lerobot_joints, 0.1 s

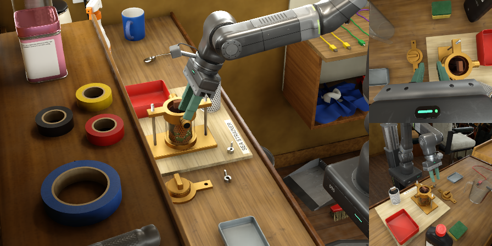R joints 11 20 79 3 57 -7, 578 -161 1083, 41 -4 -91, -10 -100 0, 32. Torso joints 396. Base. Camera 1020 1000 1959, -28 -75 -59, -93 37 -3
{"j1.pos": 11.4, "j2.pos": 20.1, "j3.pos": 79.1, "j4.pos": 3.0, "j5.pos": 56.7, "j6.pos": -6.8, "grip.pos": 29, "t1.pos": 395.7, "forward.pos": 0.0, "left.pos": 0.0, "turn_left.pos": 0.0}

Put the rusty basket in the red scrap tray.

{"j1.pos": 17.4, "j2.pos": 19.3, "j3.pos": 76.9, "j4.pos": 5.6, "j5.pos": 60.2, "j6.pos": -13.5, "grip.pos": 26, "t1.pos": 395.7, "forward.pos": 0.0, "left.pos": 0.2, "turn_left.pos": 0.0}
